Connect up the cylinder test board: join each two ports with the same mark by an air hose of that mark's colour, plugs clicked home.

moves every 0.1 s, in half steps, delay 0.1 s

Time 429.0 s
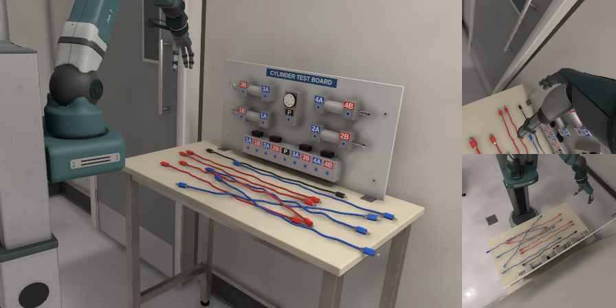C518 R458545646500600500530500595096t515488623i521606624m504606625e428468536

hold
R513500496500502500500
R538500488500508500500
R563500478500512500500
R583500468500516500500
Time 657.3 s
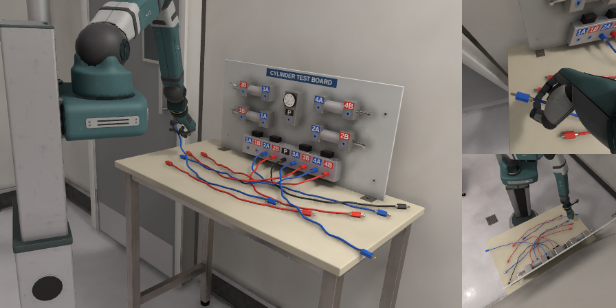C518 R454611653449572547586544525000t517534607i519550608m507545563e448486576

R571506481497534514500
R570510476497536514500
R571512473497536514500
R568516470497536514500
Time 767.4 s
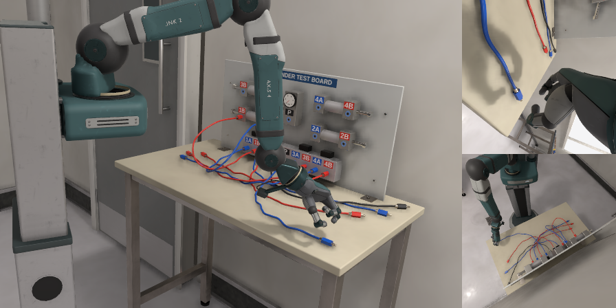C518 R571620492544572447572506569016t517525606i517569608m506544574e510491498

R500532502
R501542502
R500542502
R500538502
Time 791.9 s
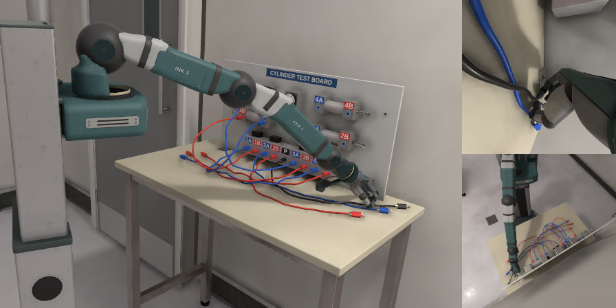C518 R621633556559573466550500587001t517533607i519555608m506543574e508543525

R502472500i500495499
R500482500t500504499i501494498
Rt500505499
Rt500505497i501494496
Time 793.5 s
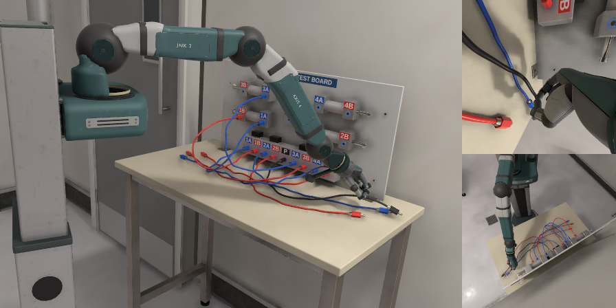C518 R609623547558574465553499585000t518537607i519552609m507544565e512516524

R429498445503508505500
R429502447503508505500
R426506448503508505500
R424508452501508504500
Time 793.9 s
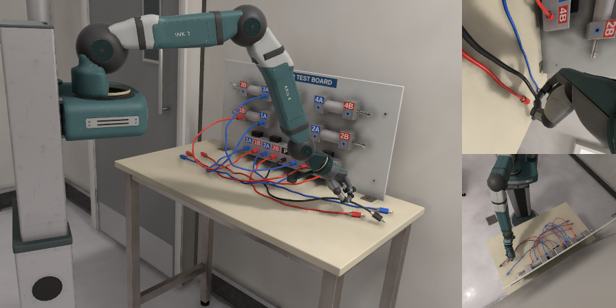C518 R594623536553576463558499582000t518537607i519552609m507545563e511504520

R423510454501508504500
R425514456501506504500
R424516458501506502500
R429522461501506502500
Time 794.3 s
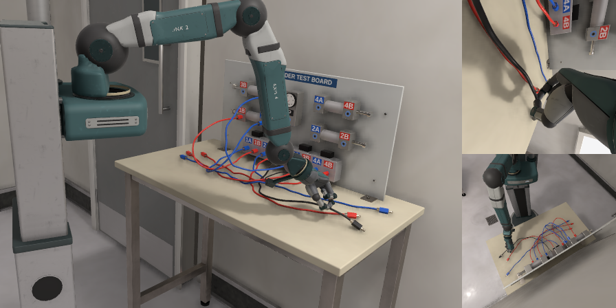C518 R577625527550578461561500579000t518537607i519552609m507545563e511498517

R439528464501506502500
R456532470501506502500
R473532477
R487522486500502502500
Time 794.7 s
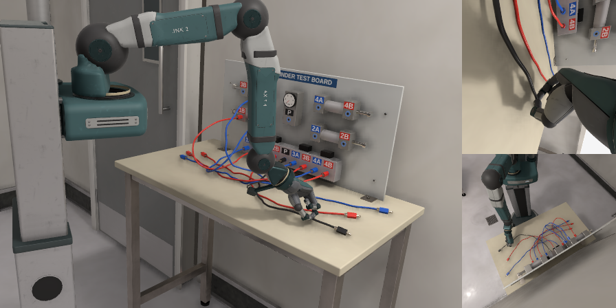C518 R566631520547579460565500576000t518537607i519552609m507545563e511499515

R496510493
R499502498
hold
hold
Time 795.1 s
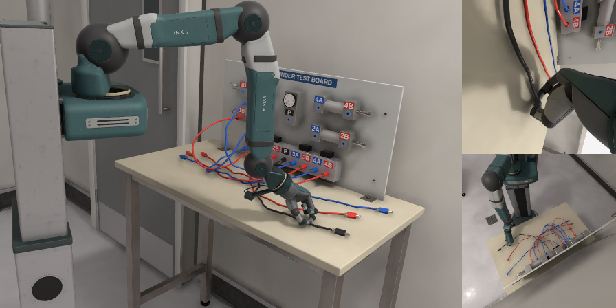C518 R565633519546579460565500576000t518537607i519552609m507545563e512502514

Rt503520486i505481484m500500501
Rt501507496i501497494m500499505
Rt500492499i499512498m500499509
Rt499487501i498516499m500499506
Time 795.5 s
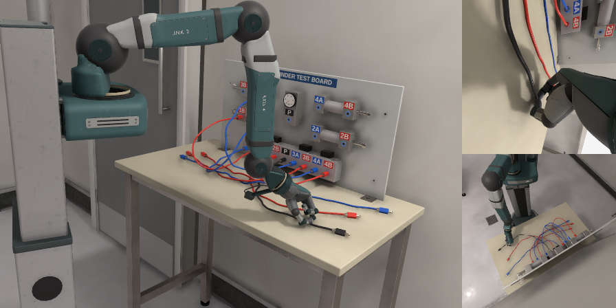C518 R565633519546579460565500576000t518538606i519554608m507544566e512502514

Rt499485502i498517500
Rt500492501i499508501m499500502
Rt500498499m499500504
Rt500501499
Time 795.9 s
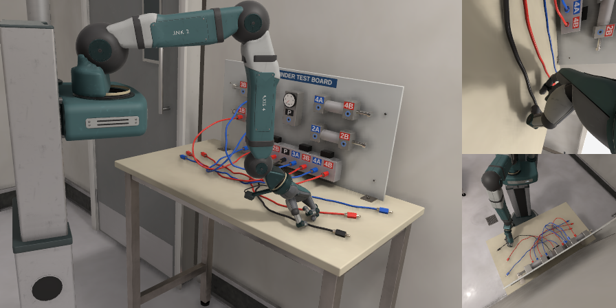C518 R565633519546579460565500576017t517524607i517570607m506543571e512502514

R500486498i500499500
R503468497
R510450486500504500500
R521442472500506502500
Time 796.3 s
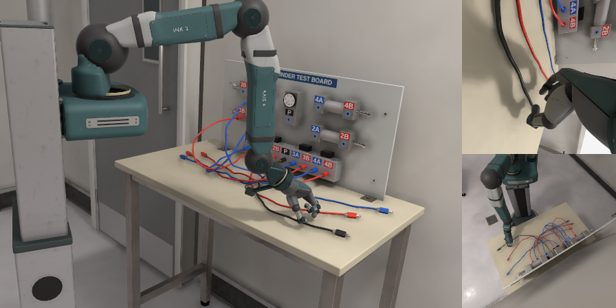C518 R565629518546579460565500576016t517525606i517569608m506543574e512499514

R534442457499510504500
R543450443499512506500
R546464433498514508500
R546478433499512506500
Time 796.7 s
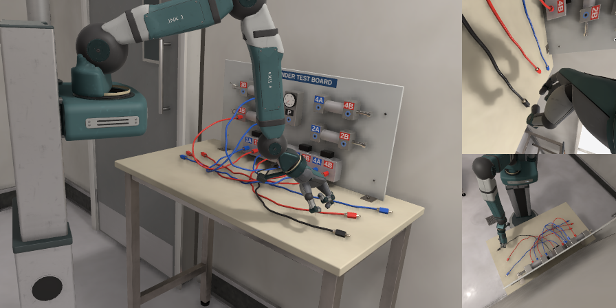C518 R572618509541580456571503571016t517525606i517569608m506543574e509488508

R536500449499510504500
R522522471
R509526488500502502500
R501514496
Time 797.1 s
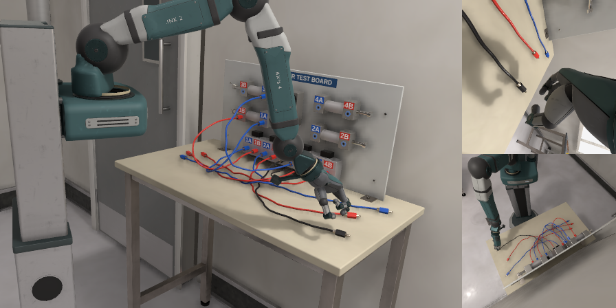C518 R578619500536581453575506566016t517525606i517569608m506543574e510489502

hold
hold
R504500507497496497500
R509500515493490494500
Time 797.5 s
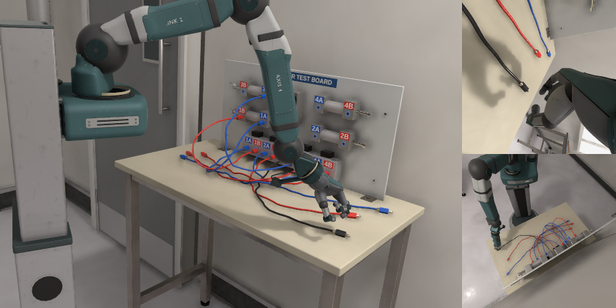C518 R578620500535581453575506566016t517525606i517569608m506543574e510491502

R512500519490488491500
R513500524490486489500
R511500521490488489500
R510500519492490492500
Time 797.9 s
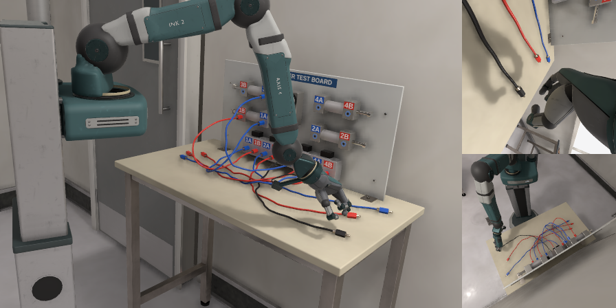C518 R581620503544576452569506572016t517525606i517569608m506543574e511493504

R505500512495494495500
hold
hold
R500516500
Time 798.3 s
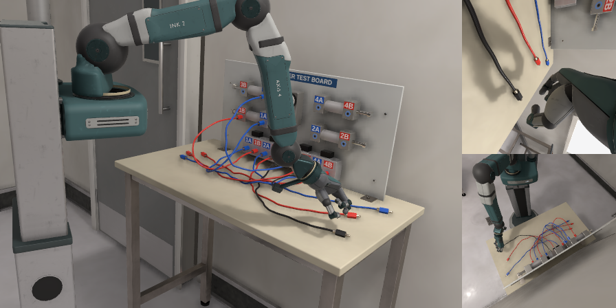C518 R582620506549572451566506575016t517525606i517569608m506543574e511494506

R502532500
R502542500
R500542500
R500538500
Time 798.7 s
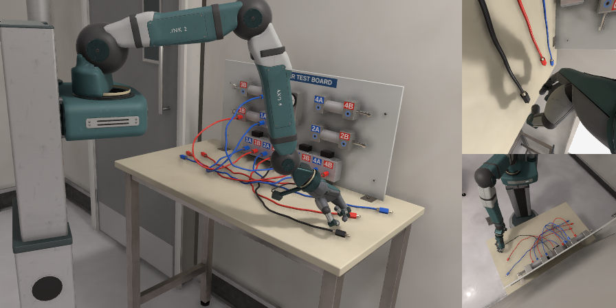C518 R583626506549572451566506575016t517525606i517569608m506543574e513499506

R500534502
R500526502
R500518502
R500508500
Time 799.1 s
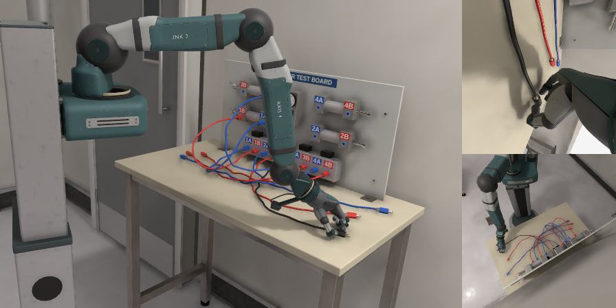C518 R583633506549572451566506575016t517525606i517569608m506543574e514506506

hold
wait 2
Rt501504500i501495500
hold
hold
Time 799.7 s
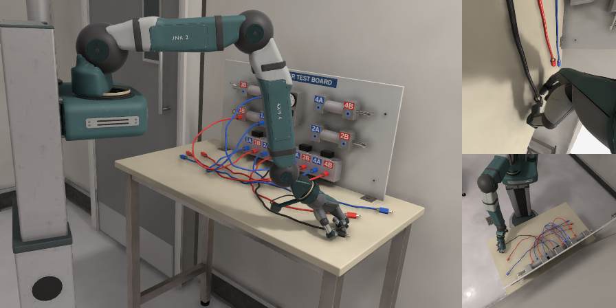C518 R583633506549572451566506575015t517526606i517568607m506543574e514507506

Rt500502500i500495500
Rt500502500i500495500
hold
Rt500503500i501495500
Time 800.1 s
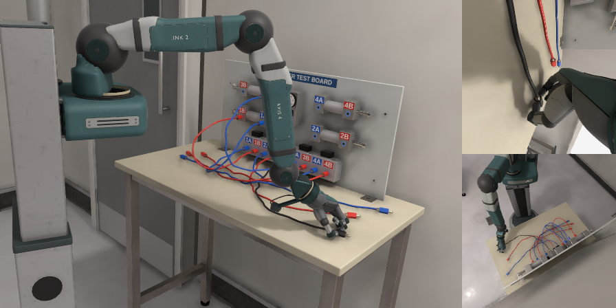C518 R583633506549572451566506575008t518530606i518562608m506543574e514507506

Rt500503500i501495500
Rt500502499i500497499
R500502500t501512494i502489493m500500497
Rt502520488i504481487
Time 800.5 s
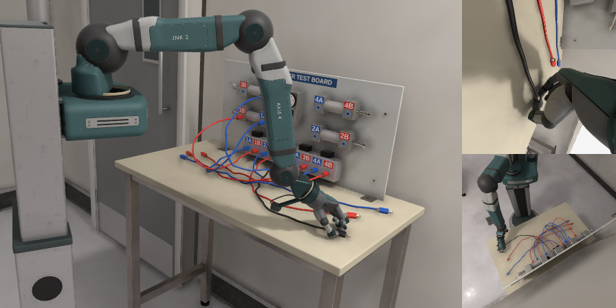C518 R583633506549572451566506575005t518531607i518560608m506543574e514507506

Rt502517490i503484489m500500497
R500496500t502514493i503486492m500500497
R498478501t501511496i502488495m500500497
R493454504498498501500t500510496i501489494m501500497
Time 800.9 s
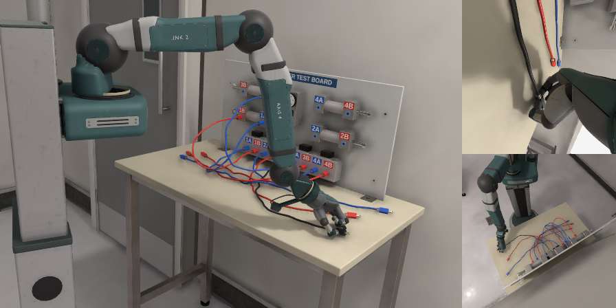C518 R582633506549572451566506575002t518534605i519558607m506543571e514507506

R477436517493492502500t500509496i501489494m501500497
R457430532490484506500m500500497
R439438546486478507500t501511495i502488493m500500497
R428448556483474508500t501513493i503486491m500500497
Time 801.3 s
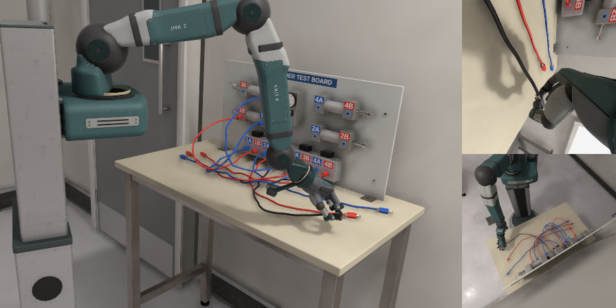C518 R578622509550571451561510578002t518534606i518558608m507543567e511494508

R421458560483470510500t502516491i504484489
R420462562483468510500t502518490i504482488m500501498
R425462561483468508500t502520488i504480486
R430462563483468508500t502522487i505478484m500501499
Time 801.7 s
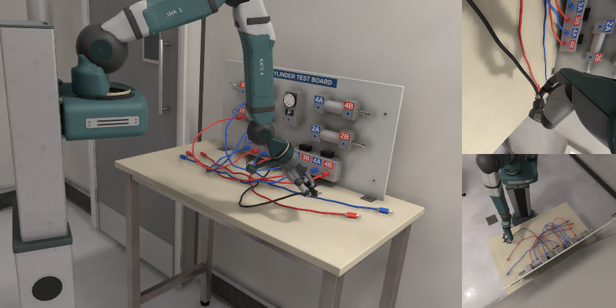C518 R562612522556569454543523587001t518534605i518558608m507544564e504480516

R434462564483466508500
R436462564484466506500
R439460563484466504500
R442460564484466504500
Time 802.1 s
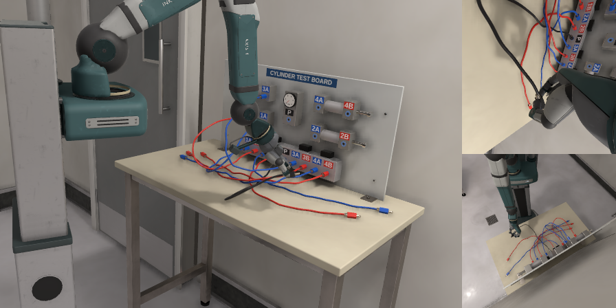C518 R548604535564566460520536591002t519535606i519558608m507545563e495470523

R444460564484466506500
R449462563486466505500
R455464565486466505500
R460466568484466504500t502520487i505479484
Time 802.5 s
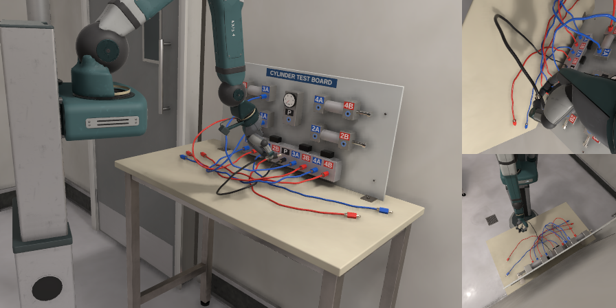C518 R537595548570564470496546589002t519535606i519558608m507545563e484460529

R469470573485466502500
R479474575485466502500t502521487i505478483
R491478582485466502500
R502480589485466502500
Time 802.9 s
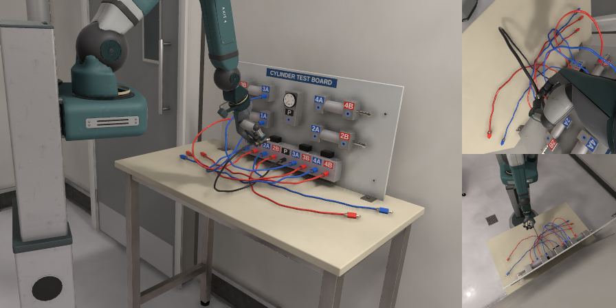C518 R530589563575563481473555579001t519535605i518558608m507545563e475455533

R515486597485466502500
R524490599485468502500
R534494602485470502500
R538494603485472502500
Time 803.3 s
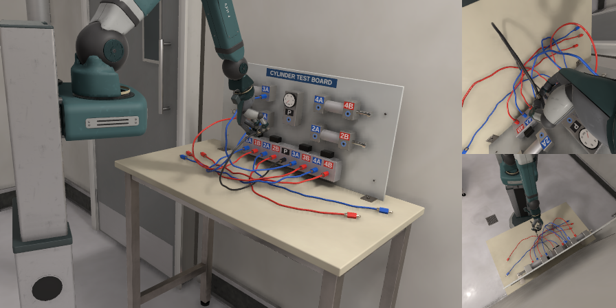C518 R533585582578563493455563563001t519535605i518558608m507545563e473458539

R542496602487474501500
R544496596489476501500
R546498588492482500500
R546498578494486500500
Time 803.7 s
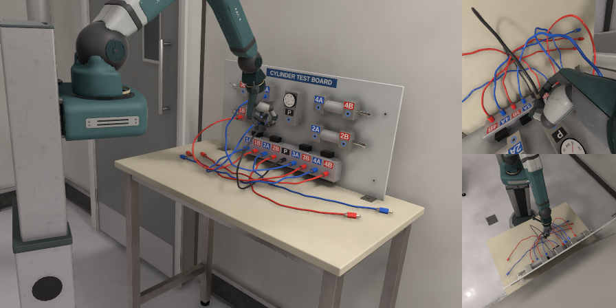C518 R542585603577564501443568547001t519535605i518558608m507545563e476467548

R542498560
R532498543
R519498523
hold
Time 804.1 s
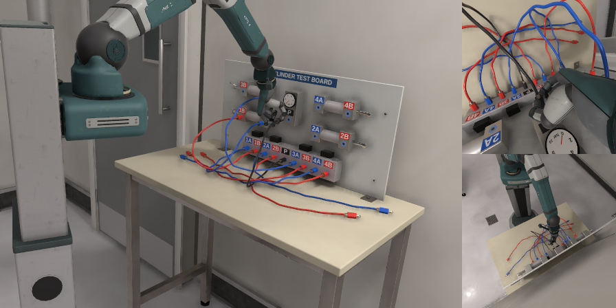C518 R551584617577564504440569541001t519535605i518558608m507545563e480477554

Rt501519489i505479484
Rt500515492i504482487m500501499
Rt499511495i503485490m500501498
Rt499508496i503489492
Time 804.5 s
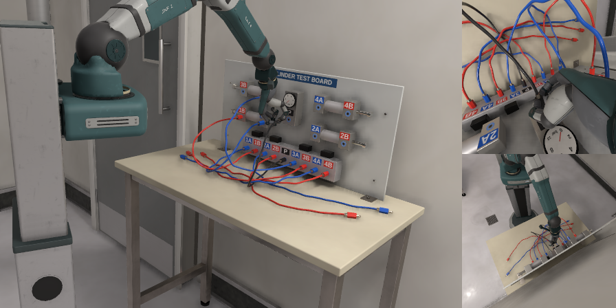C518 R551584618577564504441569541001t519535606i518558608m507545563e480478554

R502502499
R506502500t500508496m500500501
R511504499
R511504499
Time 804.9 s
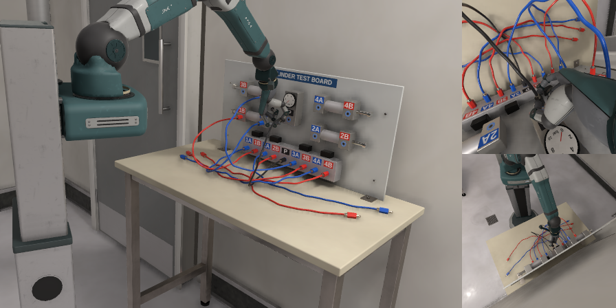C518 R552585618577564504441569541002t517535605i524558608m507546561e481479554

hold
R500500500500500500500
Rt503508497
R500500500
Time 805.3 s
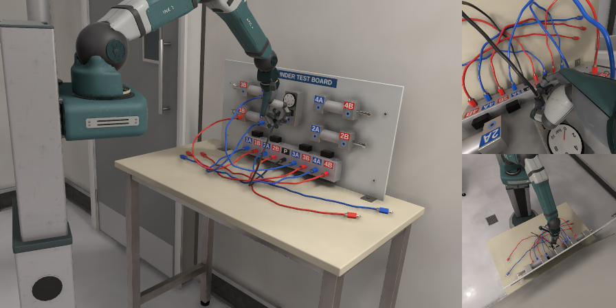C518 R553585618577564504441569541002t517535605i524557608m507546562e482480554

hold
R500500500500502500500
R500500500503514505500
R501500502506524508500
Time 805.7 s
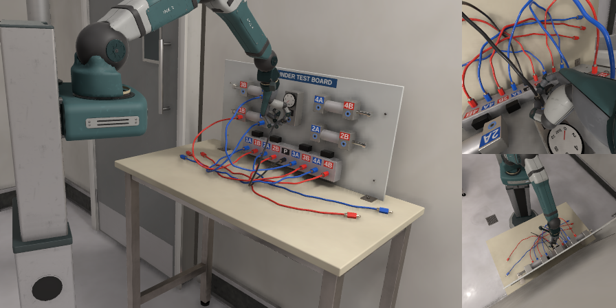C518 R553585618577564503441569542002t518534606i524557608m507546562e482480554

R503502503507520506500
R505504505t504509496i497489492
R505506505
R504506507
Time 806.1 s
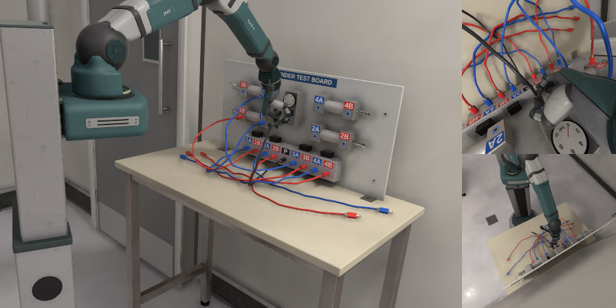C518 R554586618575566496444565551002t518534606i525557607m507546562e482481555

R504504507
R505502505
R505498505
R507498506t502512494i496486490
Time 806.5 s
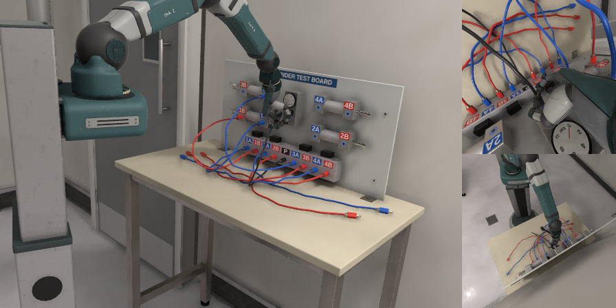C518 R554587619575566496444565551002t520534606i525557607m507546562e483483556

R507498506t502514493i497484489
Rt502517491i498482487
Rt501519490i501481486
Rt501521489i504480486
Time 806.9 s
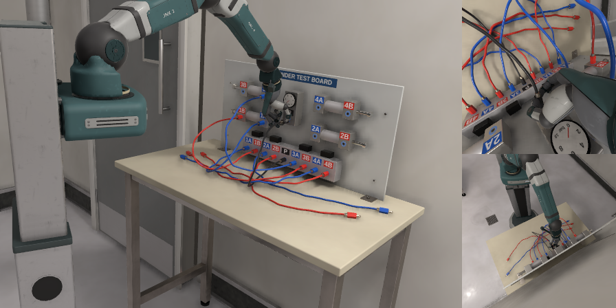C518 R554587619575566497444566551002t522534605i520557607m507546562e483483556

Ri505480485
Rt499520489
Rt497519489i505479485
hold
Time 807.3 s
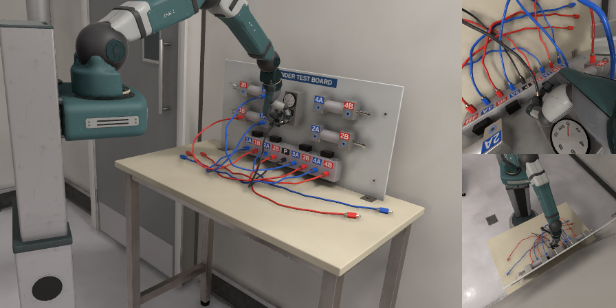C518 R555586620575566497444565551001t525536605i518558607m507546562e483483556

hold
hold
hold
hold
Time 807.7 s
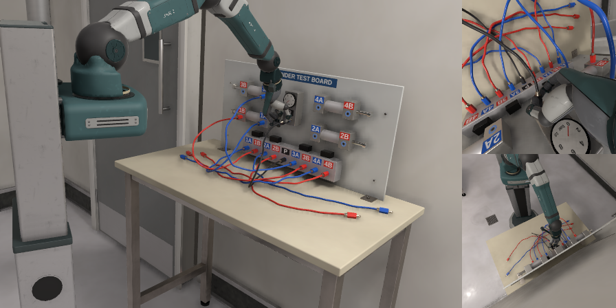C518 R555586620575566497444565551001t525536605i518558607m507546562e483483556

hold
R505500505
R507500506
R508500508t495519490i505479484
R510500509
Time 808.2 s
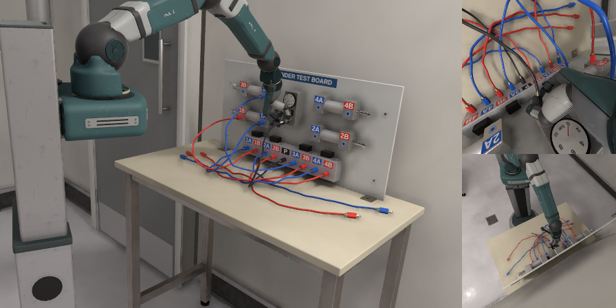C518 R555586620575566497444565551000t526536605i518558607m507546562e483484556

hold
hold
hold
R511496507
hold
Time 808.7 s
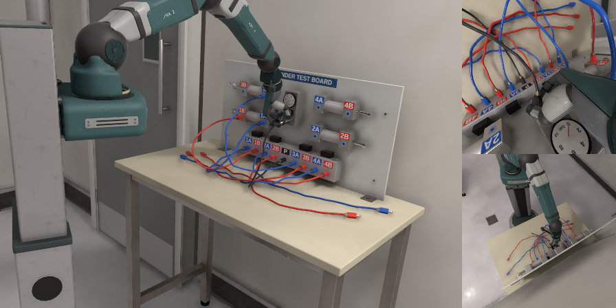C518 R555587620575566497444565551000t526536605i518558607m507546562e483484556

R510498511t494518490i505478483
R509500513
hold
R512498509
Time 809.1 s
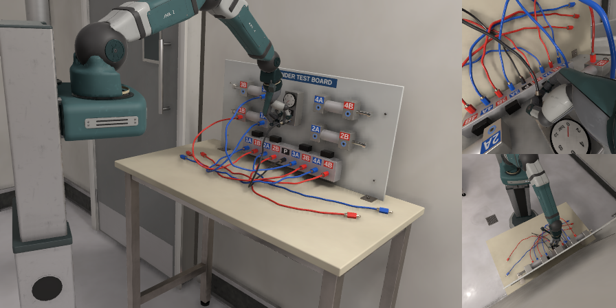C518 R555587620575566497444565551000t526536605i518558607m507546562e483485556

hold
Rt492518490
Rt496519488i505479486
hold
Rt496515492i503483490
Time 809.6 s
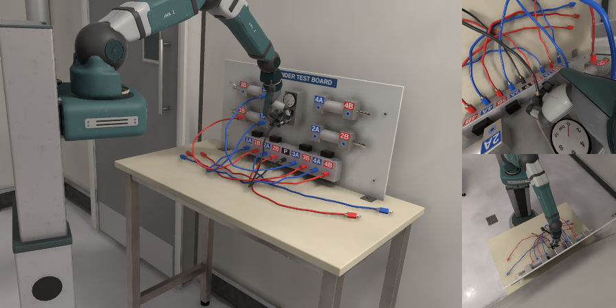C518 R555587620575566496444565551000t526537604i518558607m507546562e483485556

Rt498505498i501494497
Rt499498501i500501500
R507498506t499496501i499502499
R500500500t499495502i500502499
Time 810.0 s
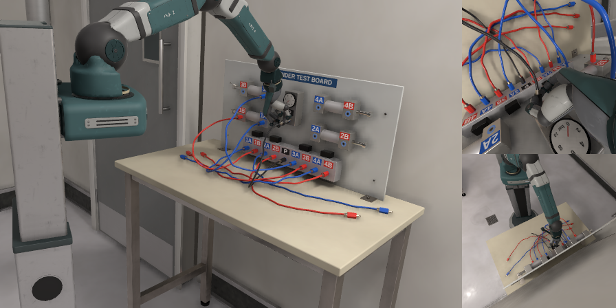C518 R556586621575566497444566551001t527536604i518559608m507546562e483485556

R484500492
R473496483
R470496480t499501499
R473498483t496500499i500502500m500499505
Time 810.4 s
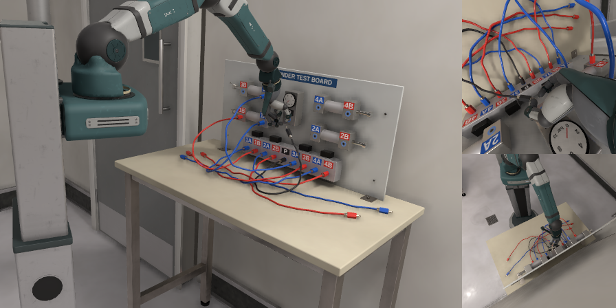C518 R554586620575566497444565551007t526532606i518561607m507546562e482482555

R484502490500502500500t494499500i500502501m500499506
R495500497t494499501m500498508
R500500500500500500500t495499501m500499507
hold
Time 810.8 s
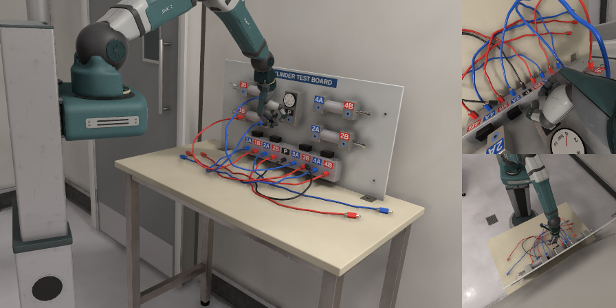C518 R550586617575566497444565552007t521531606i518563608m507544568e480479554

R500500500t498505500i500495500m500500504
hold
Ri500495500
Ri501495500
